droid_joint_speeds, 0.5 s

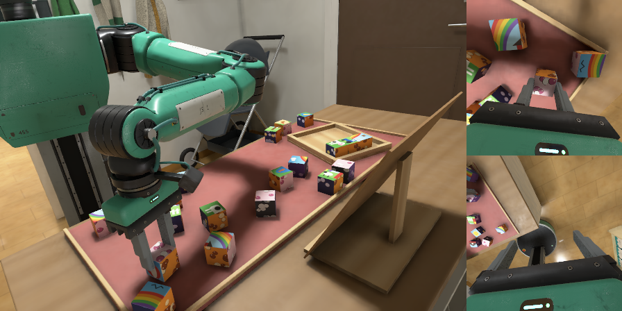R joints 115 45 -89 107 -67 102 -115, 515 -200 330, 0 0 -100, 0 -100 0, 110. L joints 76 27 -80 86 77 -93 88, 646 118 49, 0 1 -100, 51 -86 0, 39. Torso joints 588. Base. Camera 1077 73 385, -83 38 -41, 46 88 -11

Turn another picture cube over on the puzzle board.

[0.00, 0.00, 0.00, 0.00, 0.00, 0.00, 0.00, 0.00, 0.15, 0.08, 0.03, 0.15, 0.07, -0.12, -0.02, 0.68, 0.002, 0.000, 0.000, 0.000]
